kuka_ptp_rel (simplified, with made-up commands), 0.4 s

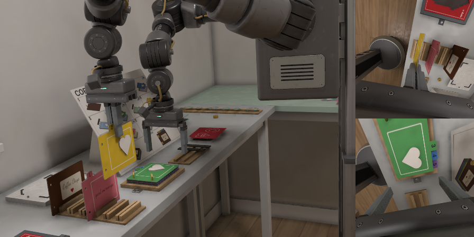R joints 94 11 -117 110 -64 -5 -70, 435 -92 69, 0 0 -100, 98 -22 0, 110. L joints 118 32 -121 120 -65 15 71, 455 239 216, -4 1 -100, 97 -22 -4, 1. Torso joints 762. Base. Camera 42 1255 499, 24 -94 -24, -97 -23 -8

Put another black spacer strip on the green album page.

R: PTP_REL {A1 1.13, A2 13.17, A3 -4.34, A4 10.73, A5 1.84, A6 -5.66, A7 -3.78}
L: PTP_REL {A1 0.31, A2 0.23, A3 0.24, A4 0.31, A5 -0.28, A6 0.22, A7 0.10}
L: GRIP(0.3)
SET_torso({t1 2.0})
